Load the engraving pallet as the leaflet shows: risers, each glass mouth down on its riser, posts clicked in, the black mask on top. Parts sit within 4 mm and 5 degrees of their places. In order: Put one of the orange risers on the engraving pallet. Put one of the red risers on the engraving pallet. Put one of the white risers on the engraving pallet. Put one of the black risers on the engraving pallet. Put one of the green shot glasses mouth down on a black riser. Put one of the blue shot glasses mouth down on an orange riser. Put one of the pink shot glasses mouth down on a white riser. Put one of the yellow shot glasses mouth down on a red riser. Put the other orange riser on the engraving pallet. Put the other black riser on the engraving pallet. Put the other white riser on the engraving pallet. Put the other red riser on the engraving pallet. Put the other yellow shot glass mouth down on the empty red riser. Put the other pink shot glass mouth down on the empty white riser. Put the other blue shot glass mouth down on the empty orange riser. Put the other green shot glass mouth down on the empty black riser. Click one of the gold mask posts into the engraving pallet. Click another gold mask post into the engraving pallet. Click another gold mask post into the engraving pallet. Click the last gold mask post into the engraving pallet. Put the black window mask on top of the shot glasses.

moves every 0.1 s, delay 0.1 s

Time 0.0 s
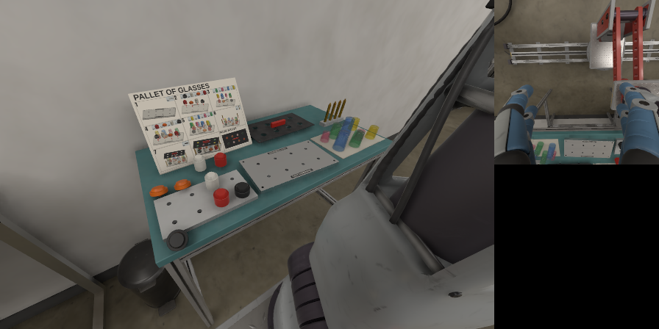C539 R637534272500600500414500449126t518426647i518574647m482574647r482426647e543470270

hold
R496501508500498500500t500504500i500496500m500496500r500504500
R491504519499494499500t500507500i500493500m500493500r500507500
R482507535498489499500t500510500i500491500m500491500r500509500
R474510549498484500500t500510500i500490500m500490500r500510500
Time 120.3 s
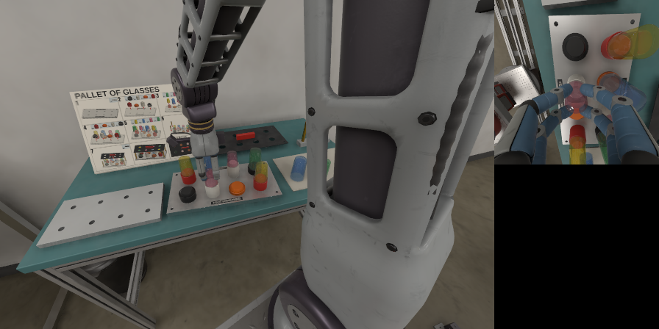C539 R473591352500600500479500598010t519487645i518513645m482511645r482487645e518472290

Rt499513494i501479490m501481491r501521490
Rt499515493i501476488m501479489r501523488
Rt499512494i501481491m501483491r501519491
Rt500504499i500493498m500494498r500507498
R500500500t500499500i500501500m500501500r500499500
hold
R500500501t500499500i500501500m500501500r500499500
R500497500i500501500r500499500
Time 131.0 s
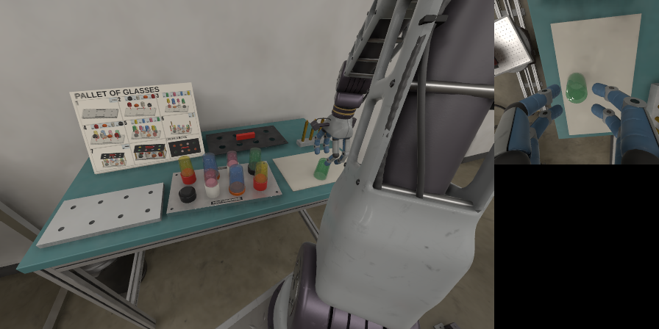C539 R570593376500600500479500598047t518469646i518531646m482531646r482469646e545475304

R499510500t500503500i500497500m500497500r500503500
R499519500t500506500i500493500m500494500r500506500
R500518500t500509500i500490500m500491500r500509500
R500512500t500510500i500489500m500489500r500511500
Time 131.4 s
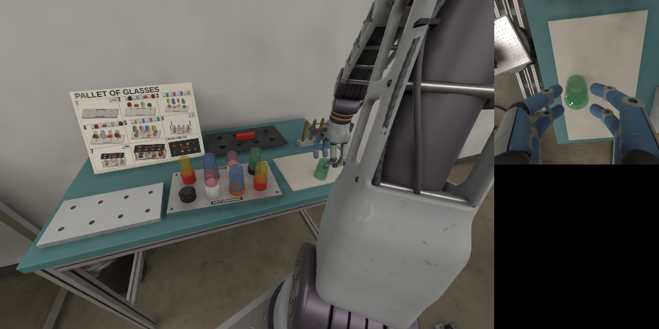C539 R570598376500600500479500598038t518473646i518527647m482528646r482473646e546476306

R500506500t500504500i500494499m500494499r500506499
R500502500t500514495i500479492m500479492r500521492
Rt500501500i500500501m500499500r500499500
Rt500504499i500493498m500495499r500507498
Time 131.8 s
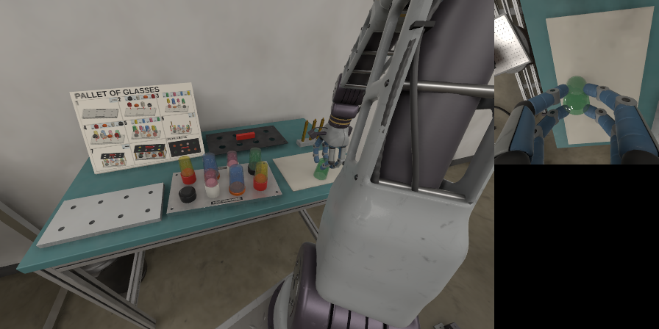C539 R570601376500600500479500598020t518482645i518518645m482517645r482482645e546477308

R500500500t500516493i500475488m500477490r500525489
Rt500528485i500459475m500461477r500540476
R500498500t500529484i500459473m500461475r500541474
R500487500t499526486i500460476m500463477r500540476
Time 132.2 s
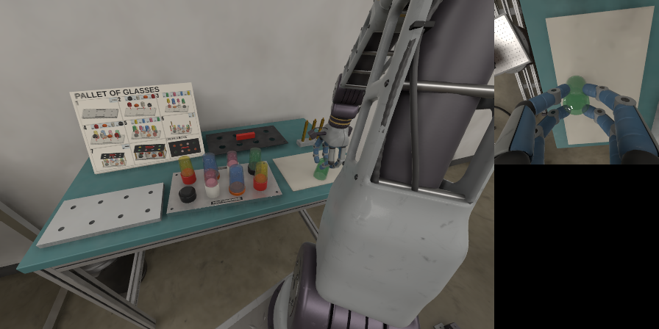C539 R570601376500600500479500598017t519484644i518517645m482516645r482483645e546477308

R498474500t499525487i500462477m500464478r500539477
R492461498t499524488i500462478m500465479r500537478
R484454496t499523489i500463479m500466480r500536479
R472457493i500464479
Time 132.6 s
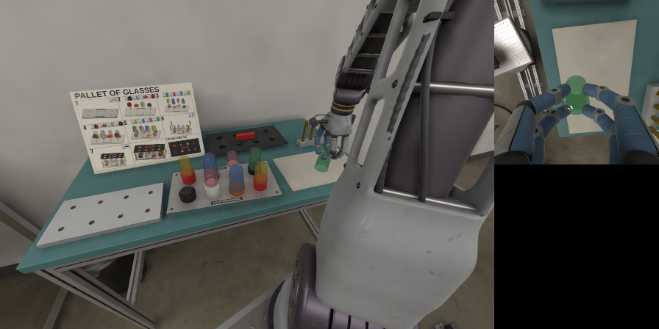C539 R567588376500600500479500598017t520484644i518517645m482515645r482483645e544475302

R462465491t498522489i500464480m500467481
R455474489i500465480r500535480
R452482488t498521490i500465481m500468482
R449488487t499521490i501466481r501535481
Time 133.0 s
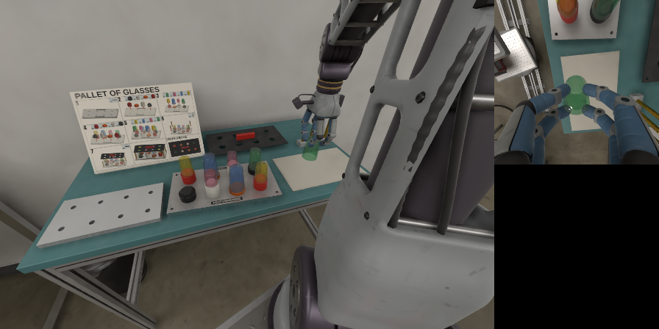C539 R550574372501600500479500598017t519484644i518517645m482516645r482483645e537471289

R448490487i501466481m501468482
R448492487i501466481m501468482r501534481
R448492487
R448492487
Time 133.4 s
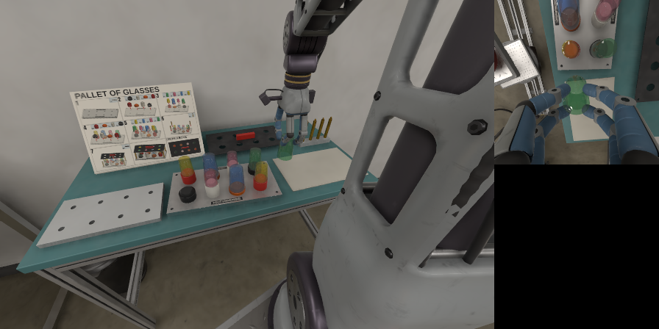C539 R528570366501600500479500598017t519484644i518517645m482516645r482483645e533470280

R448492487i501466482m501469483
R447493488
R447492488
R448492487
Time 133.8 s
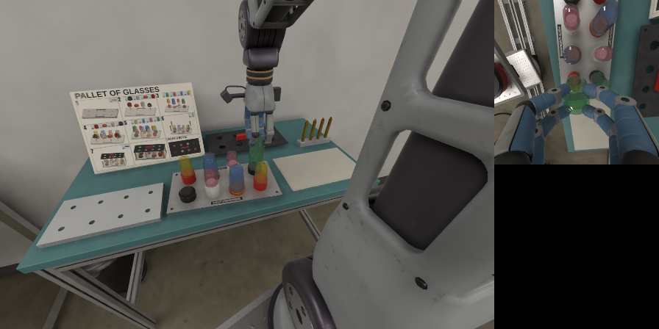C539 R505566360501600500479500598017t519484644i518517645m482516645r482483645e531469276

R448493487t498520491i501467482m501469483r501533482
R447493488
R447493487
R447497487i501467483m501470484r501533482
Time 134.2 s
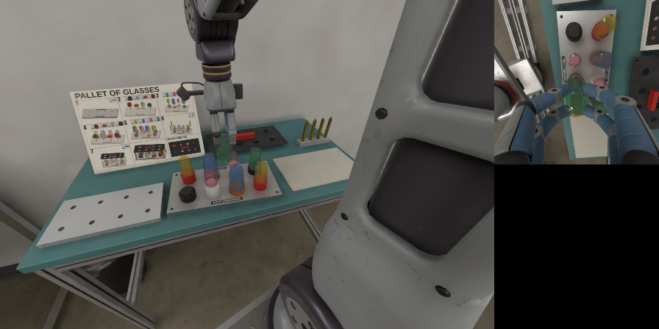C539 R483563355501600501479500598017t519484645i518517645m482516645r482483645e529469277

R448503488i501468483m501470484r501533482
R452515489t499520491i501468483m501470484r501532483
R457527490i501468483m501470484r501532483
R468540493t499519491i501468483m501471484r501532483
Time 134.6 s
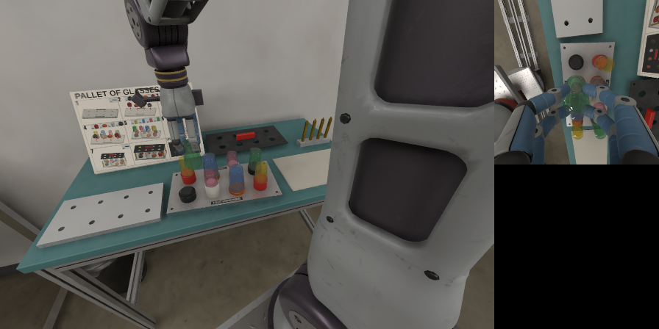C539 R461566349501600500479500598017t519484645i518517645m482516645r482483645e522470282

R479546496i502468483m502471484r502532482
R490540498i502469484m502471485r502532483
R497529499i502468483m502471484r502532482
R500517500i502468483m502471484r502532482
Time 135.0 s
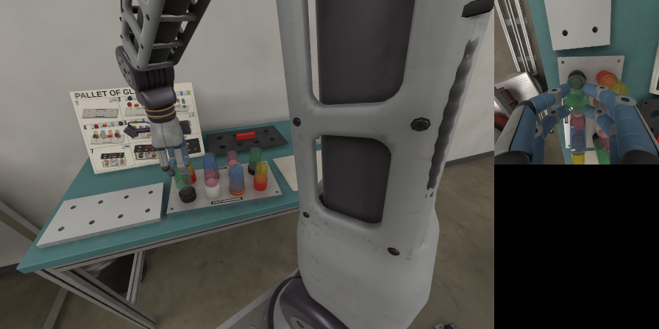C539 R454583347501600500479500598017t519484645i518517645m482516645r482483645e513473290

R500509501i502468483m502471484r502532482
R500503501t498519491i502468483m502471484r502532482
Ri502468483m502471484r502532482
R500500500i502468483m502471484r502532482
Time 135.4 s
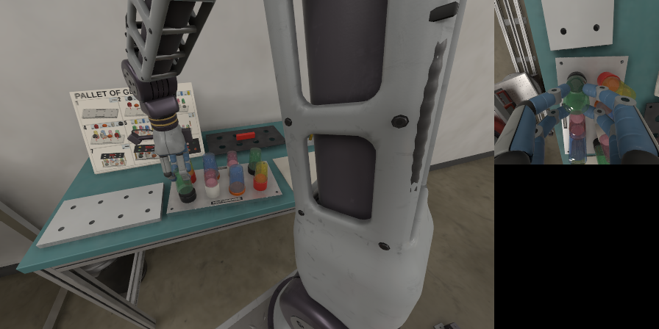C539 R454587347500600500479500598017t519484645i518517645m482516645r482483645e511474291

Ri502468483m502470484r502533482
Ri502468483m502470484r502533482
Ri502468483m502470484r502533482
R500501500i502468483m502470483r502533482
R501505500i502468483m502470483r502533482
R501509500i502468483m502470483r502533482
R501511501i502468483m502470484r502533482
R501510500i502468483m502470483r502533482
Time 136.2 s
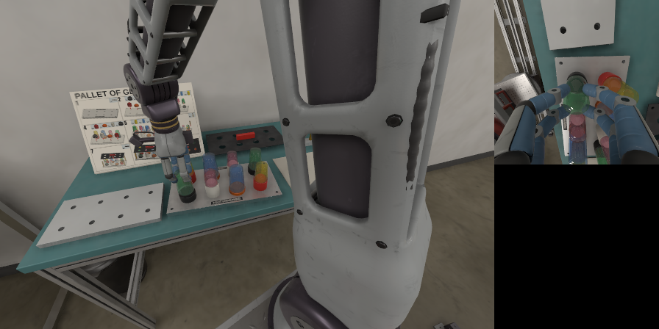C539 R454589347500600500479500598017t519484645i518517645m482516645r482483645e510474292

R500506500i502468483m502470483r502533482
Ri502468483m502470483r502532482
R500502500i502468483m502470483r502532482
Ri502467482m502470483r502533482
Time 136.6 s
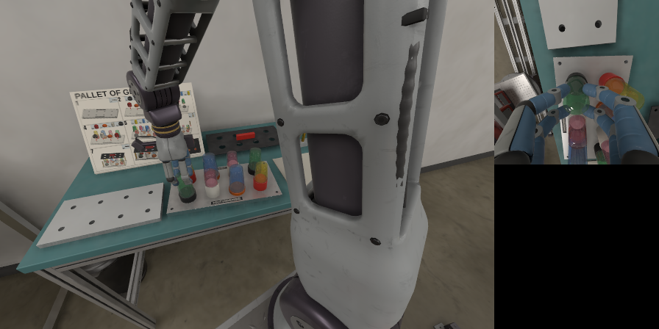C539 R454591348500600500479500598018t519484645i518517645m482516645r482483645e509474293

Rt499515494i502474488m502476489r502526488
Rt500505498i501491497m501492497r501509497
R500501500t500499500i500500501m500501500r500499500
Ri500501500
R500500500
R500498500t500499500i500500499m500501500r500499500
R501491501t499497500i500502500m500503500r500497500
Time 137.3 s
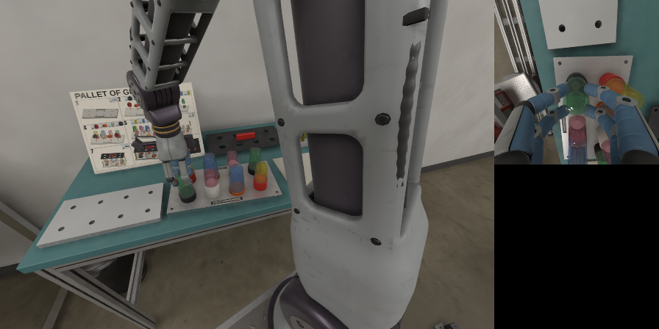C539 R454591348500600500479500598022t519482645i518519646m482517645r482481645e509474293

R504475503t499492500i500507500m500508500r500493500
R510463506500501500500t499491501i500508501m500510501r500492501
R523468514t500495501m500507501r500495501
R536481522500502500500
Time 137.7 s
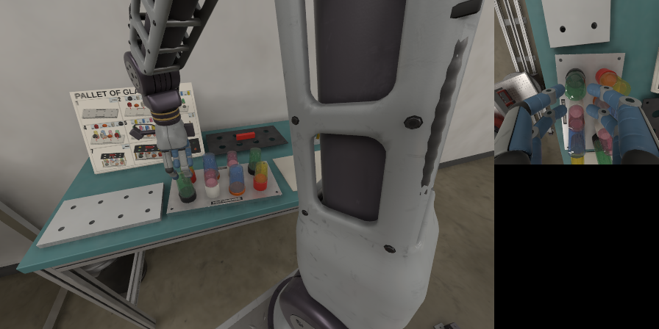C539 R456582349500600500480500598035t519474646i518525646m482524645r482475646e514473290

R543491528500502500500
R546497529500502499500r500499500
R547499529500503499500
R547499529500503500500
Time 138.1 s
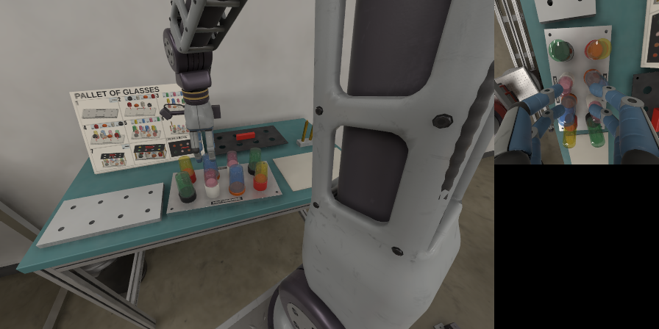C539 R473576360500600500482500598039t519473646i518528646m482527646r482473646e520472289

R546500530500502500500
R546500530500502499500
R546499529501502499500
R547499529501502499500
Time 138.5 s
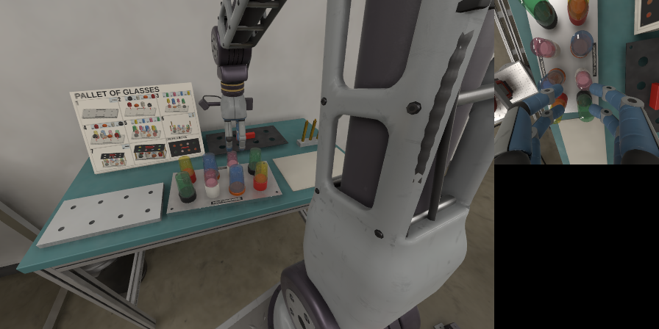C539 R494576373499600499486501599039t519473646i518528646m482527646r482472646e524472294

R547499529500503499500
R546500529500503499500
R546500529501502499500
R546500530501502499500
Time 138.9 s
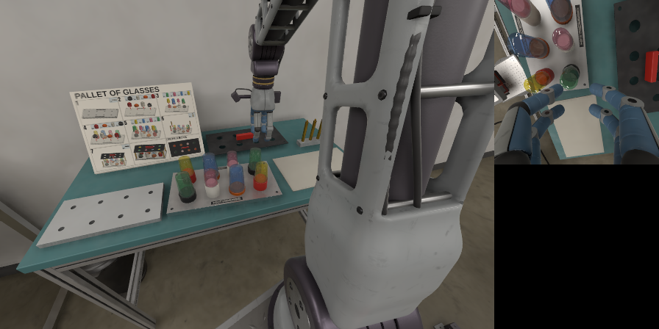C539 R514576386499600499490500599039t519473646i518528646m482527646r482472646e528474301

R546500530500503499500
R546499529500503499500
R546499529
R546500529500502500500
